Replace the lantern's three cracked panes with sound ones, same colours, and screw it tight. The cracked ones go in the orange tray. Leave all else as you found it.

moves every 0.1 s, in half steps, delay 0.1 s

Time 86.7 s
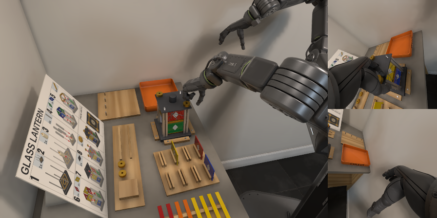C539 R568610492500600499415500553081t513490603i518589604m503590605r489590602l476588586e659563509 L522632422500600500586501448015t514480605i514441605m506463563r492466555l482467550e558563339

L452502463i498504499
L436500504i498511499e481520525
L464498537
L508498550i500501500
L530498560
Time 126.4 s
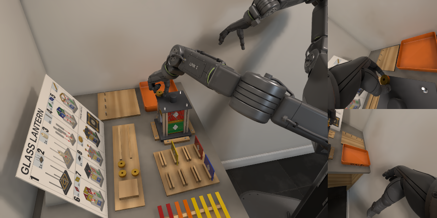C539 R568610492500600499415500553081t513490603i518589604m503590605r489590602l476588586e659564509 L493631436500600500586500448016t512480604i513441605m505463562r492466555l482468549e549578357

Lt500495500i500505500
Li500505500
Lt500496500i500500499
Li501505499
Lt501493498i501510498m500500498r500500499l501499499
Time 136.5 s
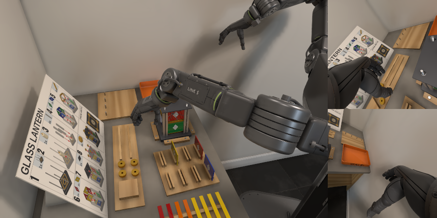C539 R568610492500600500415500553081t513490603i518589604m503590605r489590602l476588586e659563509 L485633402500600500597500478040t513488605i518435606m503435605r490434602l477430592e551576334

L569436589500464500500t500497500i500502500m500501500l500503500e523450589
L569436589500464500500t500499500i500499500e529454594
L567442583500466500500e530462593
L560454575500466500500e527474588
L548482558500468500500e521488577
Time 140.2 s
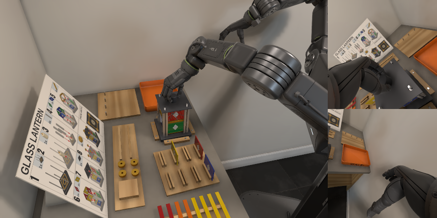C539 R568610492500600500415500553081t513490603i518589604m503590605r489590602l476588586e658563509 L505631429500600500597500526023t513480605i518444606m503444606r490444602l476443592e557568366

Lt501487497i500506498m500502499r500505500
Lt501483495i500508497m500502498
Lt501487496i499506498
Lt501487496i499508498m500505498r500502500l501501500
Lt501488497i499509498
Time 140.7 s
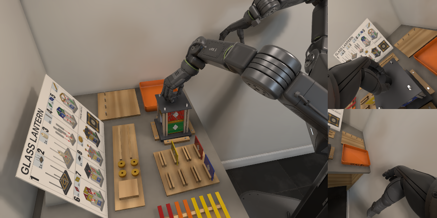C539 R568610492500600500415500553081t513490603i518589604m503590605r489590602l476588586e658563509 L505631429500600500597500526021t513477604i518444605m503444605r490450602l476449592e557568366

Lt501487497
Ll500501500
Lt501486496
L501490497i500510497
L501478497t501485496m501506498
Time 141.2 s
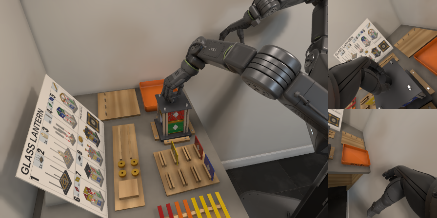C539 R568610492500600500415500553081t513490603i518589604m503590605r489590602l476588586e658563509 L505631429500600500597500526021t513478604i518445606m503444605r490452602l477450592e557568366

L500456494e510484499
L498432488e515476493
L492426475t501484495i499510497e513474481
L484438457t501483495i499511497e506480467
L472466433e496488449
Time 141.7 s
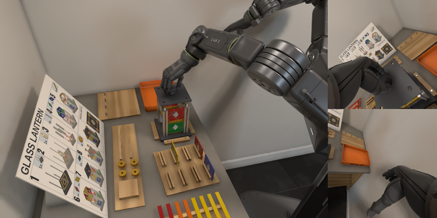C539 R568610492500600500415500553081t513490603i518589604m503590605r489590602l476588586e659563509 L504620427500600500597500526020t513478604i518445605m503444605r490452602l477450592e559564364

L459492408e490496430
L452508392e485504416
L451518381e486508412
L450520380500502500500e490512413
L450520380e494516416
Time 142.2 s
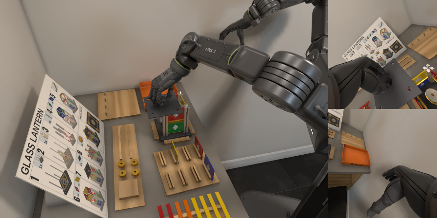C539 R568610492500600500415500553081t513490603i518589604m503590605r489590602l476588586e658563509 L495619406500600501597500526020t513477604i518445606m503444605r490452602l477450592e557563349

L451520381e495520420
L449520382e496524423
L449524382e492536423
L449528382e492548423
L453538387e488560426
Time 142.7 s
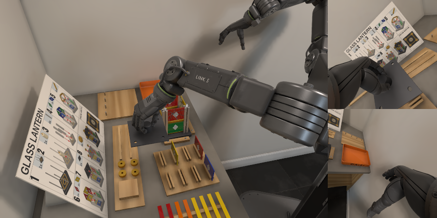C539 R568610492500600499415500553081t513490603i518589604m503590605r489590602l476588586e659563509 L483625381500600501597499525020t513477604i518445606m503444605r490452602l477450592e556568331

L454554393e489566434
L461572406e488572443
L468590420e487574454
L476604439e488568468
L484610457500502500500e485570480
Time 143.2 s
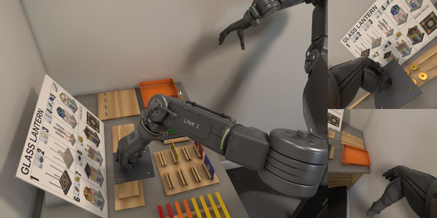C539 R568610491500600500415500553081t513490603i518589604m503590605r489590602l476588586e659564509 L474639360500600501597499525020t513477604i518445606m503444605r490452602l477450592e554582317

L492602475t503483495m500507498e486566488
L498578488
L501548496
hold
hold
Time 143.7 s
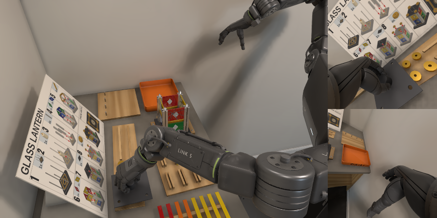C539 R568610491500600500415500553081t513490603i518589604m503590605r489590602l476588586e659563509 L472657356501600501597499524020t514478605i518445606m503445606r490452602l477450592e551594313

L503498501
hold
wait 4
L503496501t500483495
hold
hold
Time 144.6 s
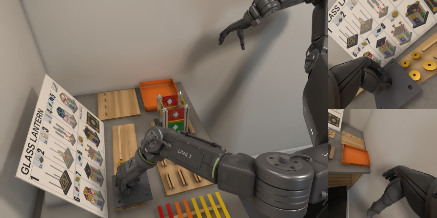C539 R568610491500600500415500553081t513490603i518589604m503590605r489590602l476588586e659563509 L472658356501600501597499524020t514478605i518445606m503445606r490452602l477450592e551594313

hold
L504504499499502503500
L504510499497506505500
L504516499
L504516499
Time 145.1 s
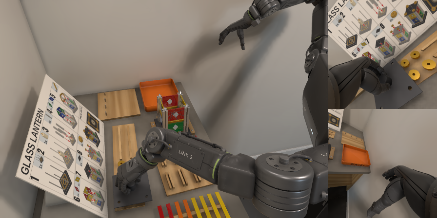C539 R568610491500600500415500553081t513490603i518589604m503590605r489590602l476588586e659563509 L472659356499600500598501522020t513478604i518445606m503445606r490452602l477450592e551594313

L504512499
Lt501487497i499508498m501505498
Lt500496499i500503499m500502499
L502498499t500501500i500499500m500499500r500499500l500499500
Lt500501500m500499500r500498500l500498500
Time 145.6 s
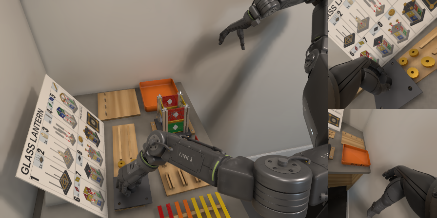C539 R568610491500600500415500553081t513490603i518589604m503590605r489590602l476588586e659563509 L472661356498600500598502521022t513479605i518445606m503444606r490452602l477450592e551596313

Lt500501500i500498500m500498500r500497500l500497500
Lt500502500i500498500m500497500r500497500l500497500
Lt500505500i500494500m500494500r500493500l500493500
Lt500507500i500492500m500493500r500490500l500487500
Lt500505500i499494500r500490500l500487500
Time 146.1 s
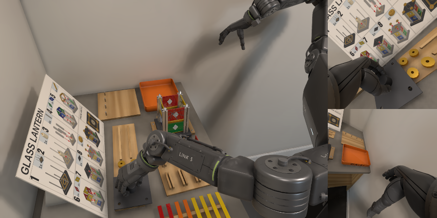C539 R568610491500600500415500553081t513490603i518589604m503590605r489590602l476588586e659563509 L472661356498600500598502521030t513483605i518440606m503439606r490446602l477444592e551596313

Lr500491500
Lr500494500
hold
hold
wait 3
L502484499
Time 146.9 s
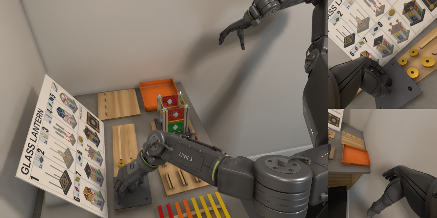C539 R568610491500600500415500553081t513490603i518589604m503590605r489590602l476588586e659563509 L472661356498600500598502521039t513487605i518436606m503435606r489435602l477433592e551596313

L503464501t500496500i500504500m501504500r500503500l500502500
L506436504t500490500i500507500m501506500r500509500l500508500
L511416513t500494500m500506500r500511500l500511500e508460504
L521412533500498500500t500495500i500507500m500506500r500505500l500504500
L533420556500496500500t500497499i500503499m500504499r500504500l500504500
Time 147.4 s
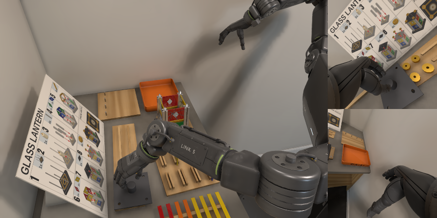C539 R568610491500600500415500553081t513490603i518589604m503590605r489590602l476588586e659563509 L473650358498600500598502521026t513479605i517442606m503441606r489444602l477442592e552592312

L546436582t500494499i500504499m500502499
L555450598500494500500t500498500m500503500
L561458608499494498500t500499500i500501500m500501500e489460563
L563458610499494498500t500494498i500504499m500503499e493446576
L564458612501494497500t500498500i500500501m500501500e501434586
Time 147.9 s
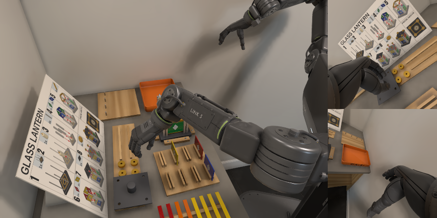C539 R568610491500600500415500553081t513490603i518589604m503590605r489590602l476588586e658563509 L483638376498600499597502525017t513476604i517446605m503445605r489446602l476444592e551584320

L563460610502494499500t500493498i500503499m500502499e507432592
L563460610502494499500t500502500i500499500m500499500e516432600
L561460608500494500500t500503501i500499500m500500501e522436606
L561460608499494498500m500499501e527444607
L561458608499494498500e525460603
